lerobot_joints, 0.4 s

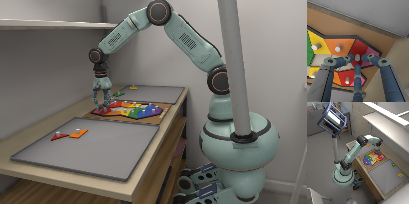R joints -3 26 88 0 54 16, 525 30 52, 1 1 -100, 98 -22 0, 21, tips 0 -19 146, 16 9 145, -17 9 146. Torso joints 154. Base. Camera -13 917 404, 28 -90 -33, -96 -28 -4
{"j1.pos": -3.0, "j2.pos": 26.3, "j3.pos": 87.9, "j4.pos": -0.3, "j5.pos": 54.1, "j6.pos": 15.8, "grip.pos": 15, "thumb_x.pos": 0.0, "thumb_y.pos": -18.8, "thumb_z.pos": 145.8, "index_x.pos": 15.7, "index_y.pos": 9.4, "index_z.pos": 145.4, "middle_x.pos": -16.6, "middle_y.pos": 9.2, "middle_z.pos": 145.6, "t1.pos": 153.7, "forward.pos": 0.0, "left.pos": 0.0, "turn_left.pos": 0.0}

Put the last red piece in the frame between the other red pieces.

{"j1.pos": -3.1, "j2.pos": 24.9, "j3.pos": 86.9, "j4.pos": -0.3, "j5.pos": 56.5, "j6.pos": 15.8, "grip.pos": 19, "thumb_x.pos": 0.0, "thumb_y.pos": -21.1, "thumb_z.pos": 146.1, "index_x.pos": 18.0, "index_y.pos": 10.8, "index_z.pos": 146.1, "middle_x.pos": -18.5, "middle_y.pos": 10.8, "middle_z.pos": 146.3, "t1.pos": 153.8, "forward.pos": 0.0, "left.pos": -0.1, "turn_left.pos": 0.0}
